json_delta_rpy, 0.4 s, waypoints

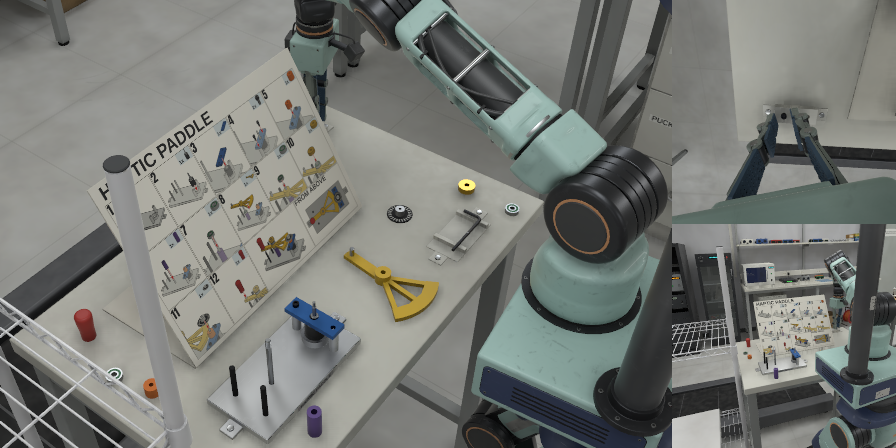R 617 -297 47, 0 0 -100, -23 97 0, 24. Base. Camera -88 796 1008, 38 -62 -69, -86 -52 0

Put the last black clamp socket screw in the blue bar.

{"arm": {"position": {"x": -0.3, "y": 0.0, "z": -7.0}, "rotation": {"roll": -0.1, "pitch": -0.1, "yaw": 0.0}}, "base": {"forward": -0.1, "left": 0.0, "turn_left": 0.0}}
